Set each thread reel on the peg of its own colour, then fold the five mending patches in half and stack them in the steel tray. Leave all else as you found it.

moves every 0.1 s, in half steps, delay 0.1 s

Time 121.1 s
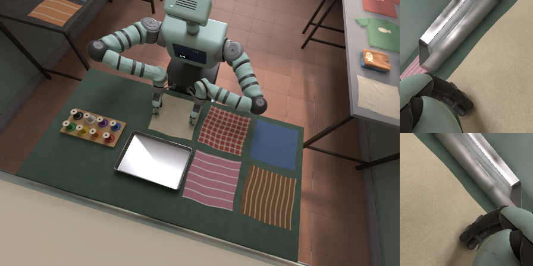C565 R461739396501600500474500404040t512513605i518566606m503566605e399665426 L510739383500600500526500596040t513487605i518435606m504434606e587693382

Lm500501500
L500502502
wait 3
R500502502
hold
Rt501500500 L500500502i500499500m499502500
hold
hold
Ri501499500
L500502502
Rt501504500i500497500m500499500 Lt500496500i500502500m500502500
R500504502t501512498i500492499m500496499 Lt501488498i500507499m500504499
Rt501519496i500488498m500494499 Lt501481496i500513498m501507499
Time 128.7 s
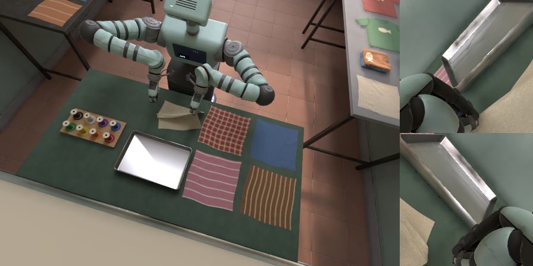C565 R460712394500600501474501404000t512537604i517544606m503544605e396649435 L509712381500600500526500596000t514459601i517453605m503453604e587671381

R504502497t501501499i500498498m500500499 L500504498m500505498
R507508493t501500500i500498499m500499500 L501514494
R510516488t501493500i500505499m500505500 L502528490
R514524486498500500500t501491500i500506500m500505500 L504540485t501489495
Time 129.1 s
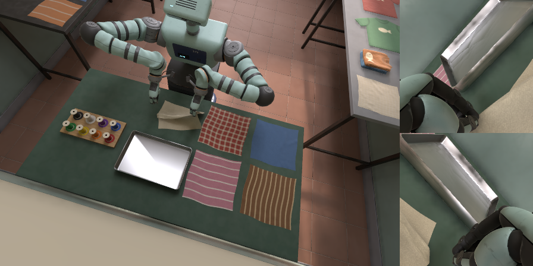C565 R461714393500600501474501403000t511537604i518545605m503544605e397649434 L509715380500600500526500596000t513459601i517454605m503453604e587673381

R514532484t501492500m500506500 L502552488
R511538480i500504500 L501558492i500511495
R509538482t500495500i500505500m500505500 L499558496
R506536485 L500552498498500500500
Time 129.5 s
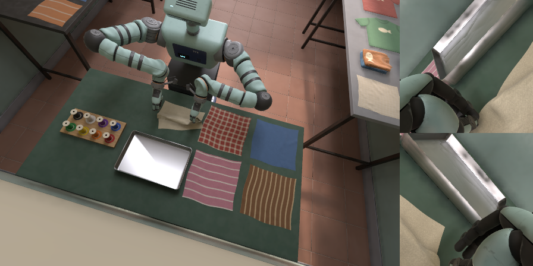C565 R463722389499600500474500403010t512528604i517551605m503551605e400654429 L510727377500600500526499596000t513459601i518454605m503453604e589683382

R504528489t500494500i500506500m500506500 L500542502
R501522494t500491500i500508500m500509500 L498530502
R500512498i500507500 L498516502
hold
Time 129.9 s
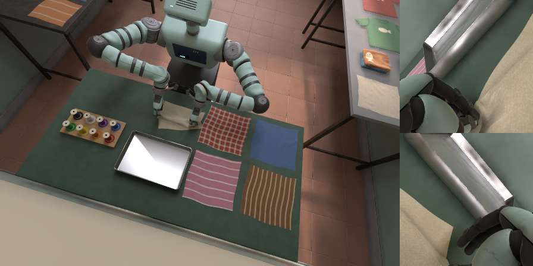C565 R464728386500600500474500403026t512520604i518559605m503559605e402658425 L509736376500600500526500596000t513459601i518454605m503453604e589691382

hold
hold
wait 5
L503496508
L504494516
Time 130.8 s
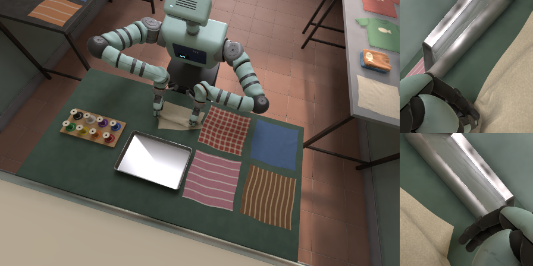C565 R464728386500600500474500403032t512517604i518561605m503562605e402659425 L509736376500600500526500596000t513459601i518454605m503454604e589691382

L508490523
L508488527
L508490523m501505498
L505492517502500500500
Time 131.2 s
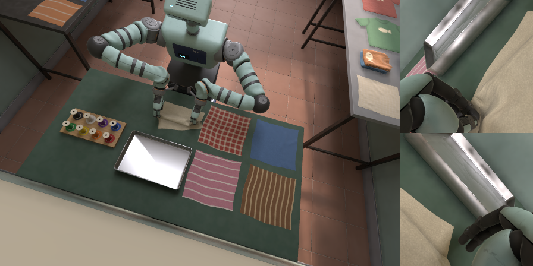C565 R464728386500600500474500403032t512517604i518561605m503562605e402659425 L511735380500600499526501596000t513458601i518454605m503454604e589690382

L502494510t501498499i499505498m501500499
L501496506t500512502i500494500m500492500
Lt499522503i500487501m500486501
Lt500521503i500487501
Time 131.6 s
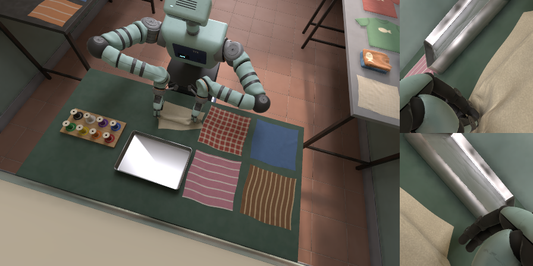C565 R464728386500600500474500403032t512517604i518561605m503562605e402659425 L512734383500600500526500596000t513461602i518453605m504452604e589689382

hold
hold
hold
hold
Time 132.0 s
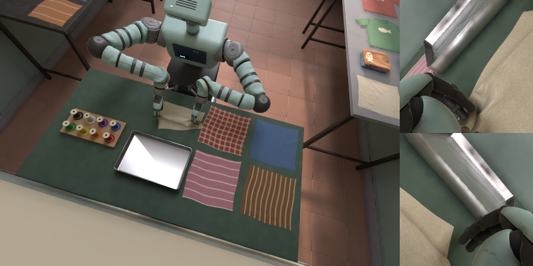C565 R464728386500600500474500403032t512517604i518561605m503562605e402659425 L512734383500600500526500596029t513481605i518440606m503440606e589689382

hold
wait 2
L500484502
L500470500
L498456498
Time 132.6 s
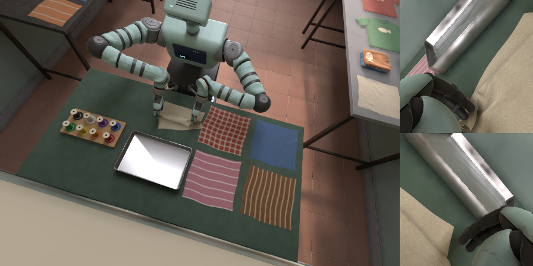C565 R464728386500600500474500403032t512517604i518561605m503562605e402659425 L512732383500600500526500596030t513482605i518440606m503440606e589688382

L499446496t500498500i500501500m500501500
L500442490498498500500t500493499i500504499m500502499e504466499
L502444486t500496500i500503500m500503500e507472503
L504454485t500497499m500502499e509478505
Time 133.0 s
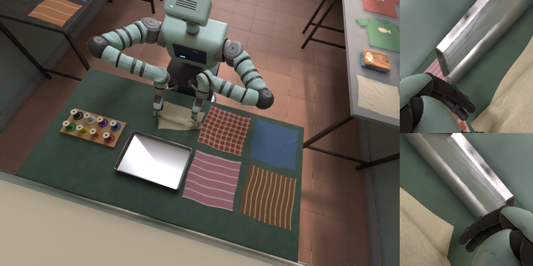C565 R464728386500600500474500403032t512517604i518561605m503562605e402659425 L512720380500600500526500597023t513477604i518442605m503442605e590678382

L502466488t501491498i500506499m500504499
L501484494t500499500i500502500m500501500
Lt500494499i500505499m500502500
L500496502t499504501i500498500m500500501
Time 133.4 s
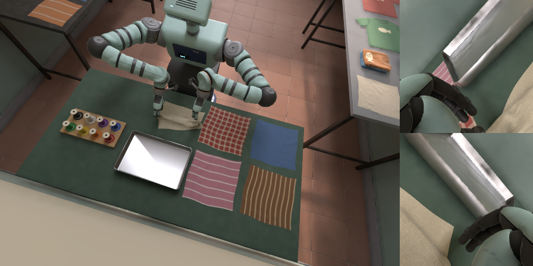C565 R464728386500600500474500403032t512517604i518561605m503562605e402659425 L512716378500600500526500597016t513473604i518446605m503444605e591676383

hold
B499500500
B491501500
B477502500
B462503500
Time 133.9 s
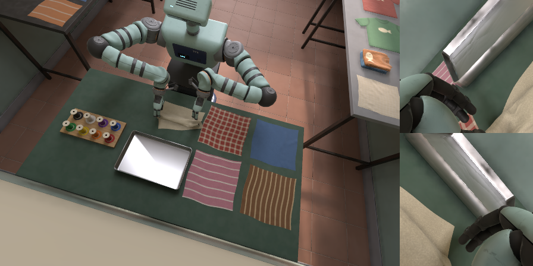C565 R464729387500600500474500403032t512517604i518561605m503562605e402659427 L513716379500600500526500597020t512476604i518444605m503444606e592676384

B452504500
B449504500
B452504500
B460503500
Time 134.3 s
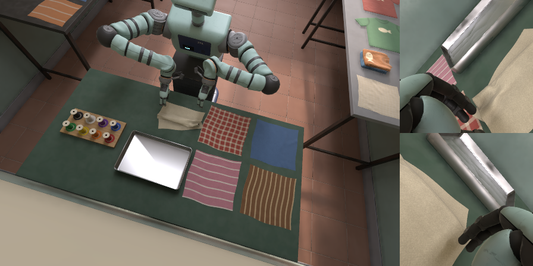C565 R472727407499600499474499403032t512517604i518561605m503562605e409658445 L520715399500600499526501597020t512476604i518444605m503444606e598675403

B474502500
B489501500
hold
hold
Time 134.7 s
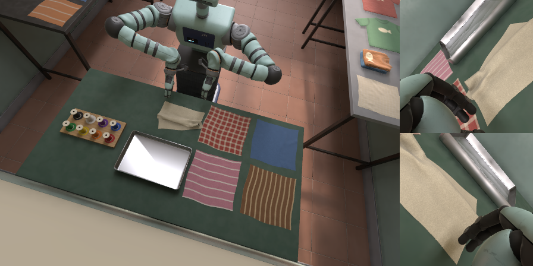C565 R476728418499600500474499403032t512517604i518561605m503562605e413659456 L524715410500600499526501597020t512476604i518444605m503444606e602676414

hold
hold
hold
hold
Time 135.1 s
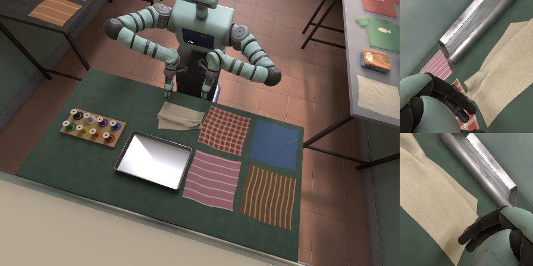C565 R475728417500600500474500403032t512517604i518561605m503562605e413659456 L524716409500600500526500597020t512476604i518444605m503444606e602676414

hold
R497498494t500502500i500498500m500498500 L497504492i500501500m500501499
R492498489t501504500m500499500 L496510486t501496499m500502499
R489500483t500502500m500498500 L493518479t500499500m500502500
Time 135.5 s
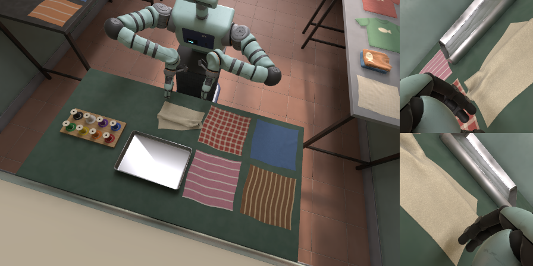C565 R475728417500600500474500403031t512517604i518561605m503561605e413659456 L523716408500600500526500597020t512477604i518444605m503444605e602676414

R488502477t500504500i500496500m500495500 L490524473t500498500m500501500
R486508474i500496500 L489532467t501493498i500504499m500502499
R486514474t500503500i500495500m500495500 L488540463500502500500t500499500i500503500m500502500
R490516477t500503500i500495500m500495500 L489544465t500498500i500501500m500501500
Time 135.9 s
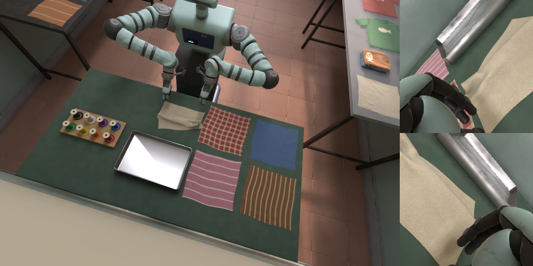C565 R473730411500600500474500403023t513522604i518557605m503557605e412660457 L522722402500600500526500597015t513473604i518446605m504446605e602683413

R493516481t500503500 L489544469t499503501i500499501m500500501
R494520487t500503500 L492540477t500499500i500501500m500501500
R497520492i500498500 L495534483t501491497i500506498m500503499
R499516496t501508498i500494498m500497499 L496528488t500499500i500501500m500501500
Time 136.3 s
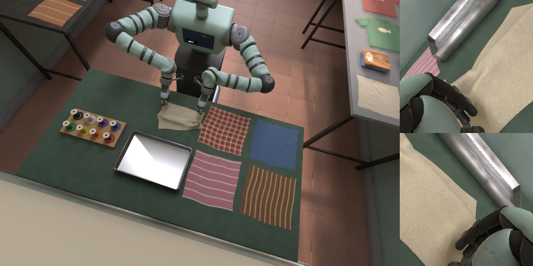C565 R471734407500600500474500403015t513525604i517552605m503552605e412664456 L519733395500600500526500596013t513473604i518447605m504447605e600691414

R499512496t501500500i500499500m501500500 L497520494t500495498i500503499m500502499
R500506498t500506499i500497499m500498500 L500510498t499506502i500497501m500499501
Rt499498501i500503501m500501501 Li500498501
Rt499498501
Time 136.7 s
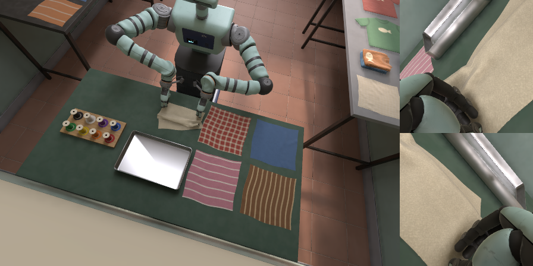C565 R470738405500600500474500403009t513529604i518549605m504551605e412666455 L519738392500600500526500596006t513468603i518450604m504449604e600695414

hold
Rm500501500
R500502502 L500500502
R500506502 L500502502
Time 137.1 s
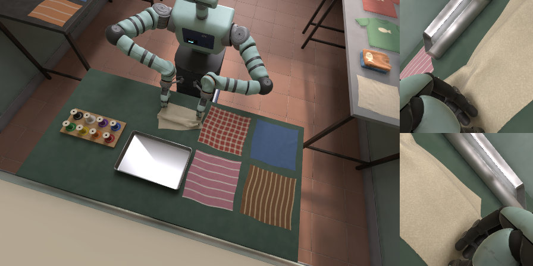C565 R471738405500600500474500403012t513527604i518552605m503552605e412666455 L519738392500600500526500596013t512474605i518448605m504448605e600695414

R498504502
R499502504
hold
L498498502
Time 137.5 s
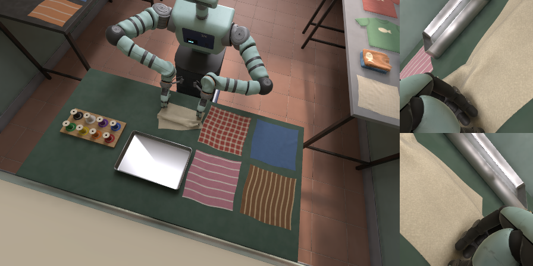C565 R471739405500600500474500403012t513527604i518552605m503552605e412667455 L519738392500600500526500596013t512474605i518448605m504448605e600695414

Rt500499500 L498500502
hold
R499500508 L501498508
R500500512 L502498514
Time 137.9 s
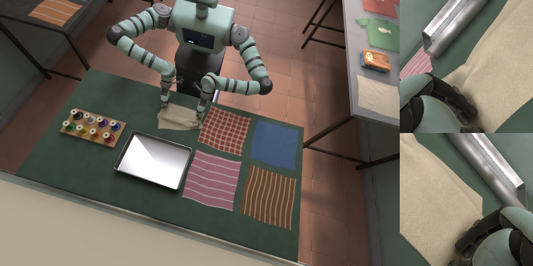C565 R471739406500600500474500403013t513527604i518552605m503552605e412667455 L519739393500600500526500596013t512474605i518448605m503448605e600696414

R501500518 L500498516
R501500522 L501498520
R502500524i500497499 L502498524
R502500524 L502500524m500501499
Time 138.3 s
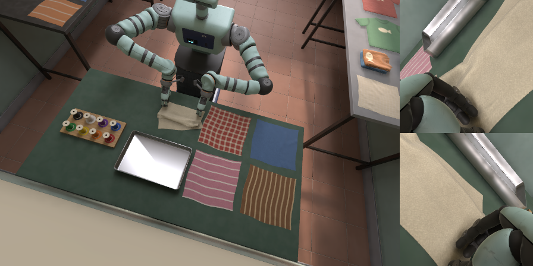C565 R471739409500600499474499403015t513527604i518555606m503553605e412667455 L519739396500600500526500596014t512473604i518448605m503447606e600696414

R500500526i500496499m500499499 L502500524
R500500528 L500500526
R502500528i500499500 L501500530
R502500528i500500501m500498500 L503500530i500504499
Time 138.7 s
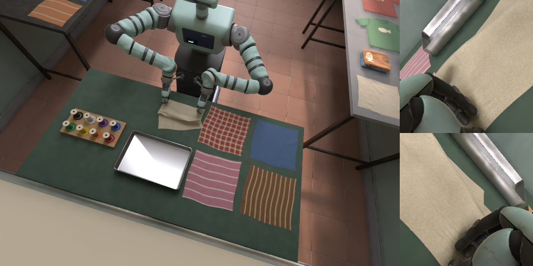C565 R471739414500600499474499403012t513528604i518552605m503552605e411666456 L519739401500600499526501596015t512473604i518445606m503448605e600696414

R503500530m500499500 L503500530
R503502530i500497499 L503500530i500506499
R501502530i500494498m500501500 L500500528
R501502530i499492497 L500500528i499506499
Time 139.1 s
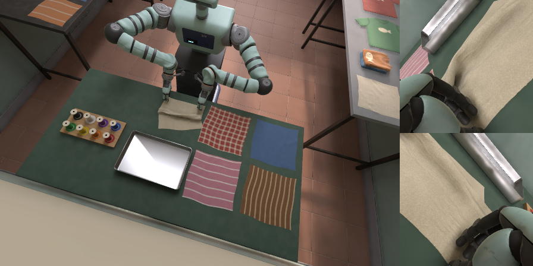C565 R472739420500600499474499403015t513526604i518556606m503551605e411665456 L520739407500600499526501596014t512474605i518446606m503448605e600696414

R502500528i499492498 L500500528
R502500526 L502500526i499507498
R501498522i500496499 L502500524i500506498
R501498520 L501498522
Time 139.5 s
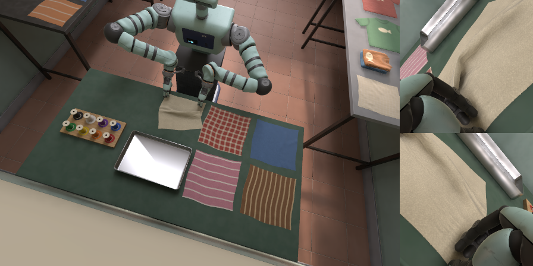C565 R472739425500600500474499403011t513527604i517549604m503553605e411665457 L520739411500600499526501596013t512474605i517449605m503448605e599696414

R503500518i500501500 L501498518
R502500514i500503501 L500498514i500498500
R500500510i500504501m500499500 L500498510i500496501
Rm500498501
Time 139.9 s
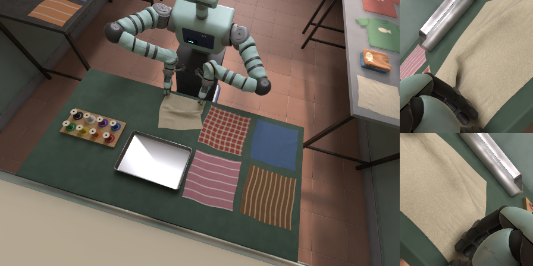C565 R472739428500600499474499403013t513527604i517550605m503554605e411664456 L521739415500600500526500596011t512473604i517451604m503448605e598695413

Lm500500501
Rm500497500
hold
R500500502m500497499
R500488502m500496499 L500488500
R498476498502502498500 L498478500
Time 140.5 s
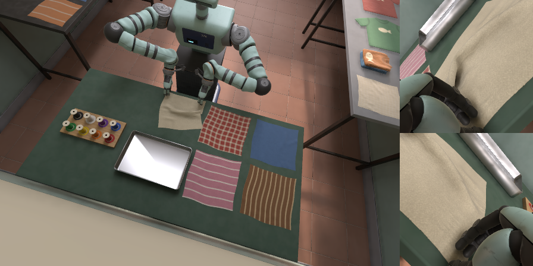C565 R472739428500600500474499403014t513526604i518552605m503553606e411664456 L521739415500600500526500596013t512473604i517449605m503448605e598695413

R497468494m501500500 L497470496
R498468488500500500500m500502500 L497470494
R499472478500498500500 L498472486500498500500
R497474464500496500500 L498472476500496500500
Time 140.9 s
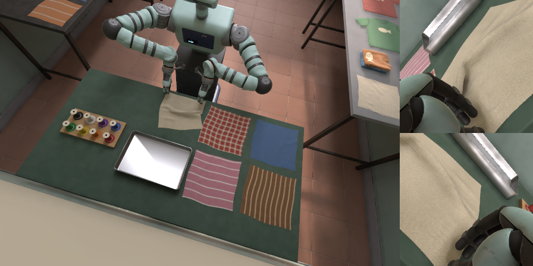C565 R472733426500600500473500404013t513526604i518552605m504551605e410661459 L520734414500600500526500596013t512473604i517448605m503448606e597691412

R496476446500494500500 L496472462500494500500
R495478430500490500500 L492474451500492500500
R494482418500488500500 L493478438500490500500
R492486410498488500500 L492484432500488500500
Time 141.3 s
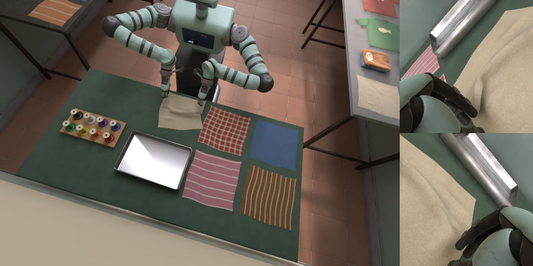C565 R471728414500600501478501402013t513526604i518552605m503552605e409659460 L519728405500600500522500598013t512473604i517448605m503448606e598687412

R492494408498488500500 L491494430498486500500
R492504410498488500500 L491504430498486500500
R493510414498490498500 L492512434498488500500
R494514422498490498500 L493518442498490500500
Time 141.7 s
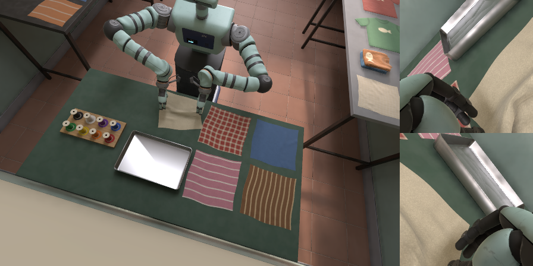C565 R469728394500600502487502401013t513526604i518552605m503552605e412662456 L517727389500600501512499599013t512474604i517448605m503448606e595688411

R495516438498492500500 L496520458498494500500
R495520456498496500500 L498520472498496500500
R498520474 L497520482
R498522486 L497522490
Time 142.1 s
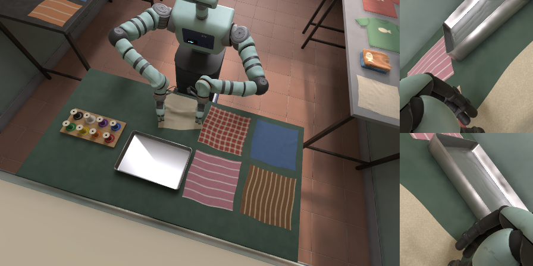C565 R468732379500600502493502400013t513526604i518552605m503552605e416668452 L516732379500600501506499600013t512474604i517448605m503448606e592691411

R497526492 L499522496
R499526496 L500520500
R500514500498498500500 L498510500
hold
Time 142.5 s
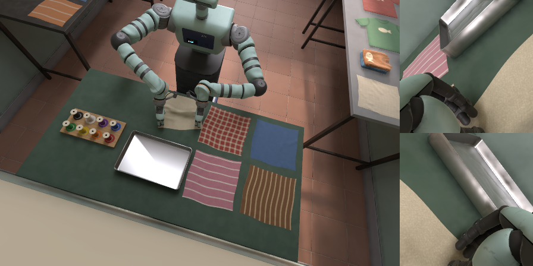C565 R467738376500600501493501400013t513526604i518552605m503552605e418672450 L516738377500600501506499600013t512474604i517448605m503448606e592695411

hold
R500498502 L501498504
hold
R500502502 L500500502
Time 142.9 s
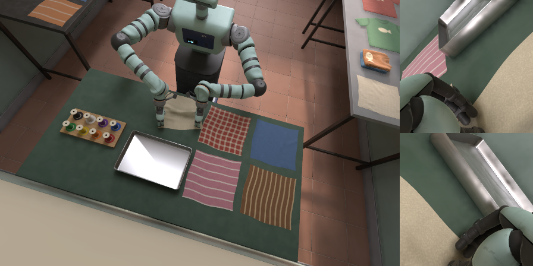C565 R467738376500600501493501400013t513526604i518552605m503552605e417672450 L515738377500600500506500600013t512474604i517448605m503448606e591695411

R500506502 L500502502
R500506502
hold
L500500500
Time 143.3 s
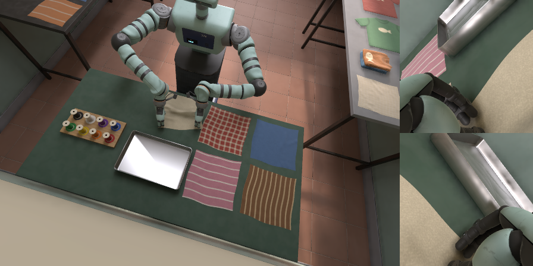C565 R467739376500600500493500400013t512526604i517552605m503552605e418673450 L516739377500600500506500600013t512474604i517448605m503448606e592696411

hold
R500504502m500500501
R498502502i501500501 L500500500
R496502501500502500500 L497500496500502500500
R494502501500504500500t500501501 L495500493500504500500t501499500m500499500
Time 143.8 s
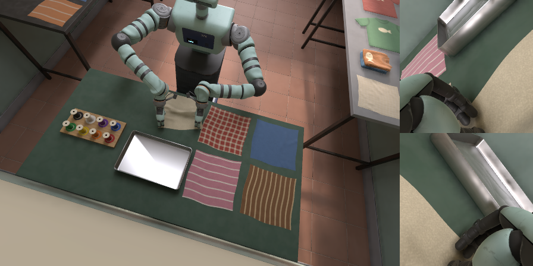C565 R467739376500600500493500400013t513526604i518552605m503552605e418673450 L515739377500600500507500600014t512475605i517448605m503449605e591696411

R492502499500504500500t500501500 L492500487500504500500
R490504500500506500500t500501500m500501500 L489500483500504500500t502496499
R488504498502506500500i499501500 L487500484498506500500t502495499
R485502496502506500500 L487500482498506500500t502495499
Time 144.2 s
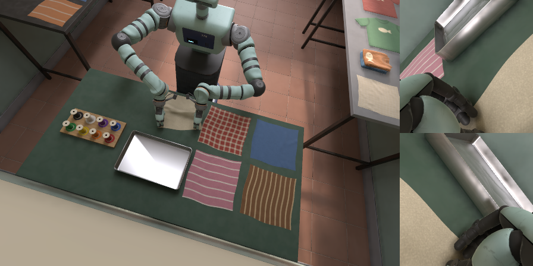C565 R466739376500600500490500401013t515525605i518551606m503552605e418673450 L514739374500600501510499600015t512476605i517448605m503448605e590696411

R483502496500508500500t497502499i499502500m500501500 L487500480500506500500t502495499
R484502498500508500500 L485500478500508500500
R484502498500508502500t497502499 L484500476498508500500t502495499
R483502496500508502500t498501500m500501501 L486500476498506500500t502495499
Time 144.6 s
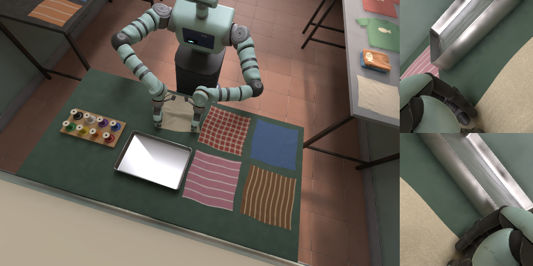C565 R464739375501600501485501401012t513527604i517551605m504552605e417673450 L511739369500600501515499599014t512474605i517449605m503448605e588697411

R485502496500508500500t498501500 L486500478498506500500
R485502496500508500500i500503501m500502501 L485500478498508500500t502495499i501498500
R484504498500508500500 L486498478500508500500i501498501
R486504498500506500500t499500500 L487500480500506500500
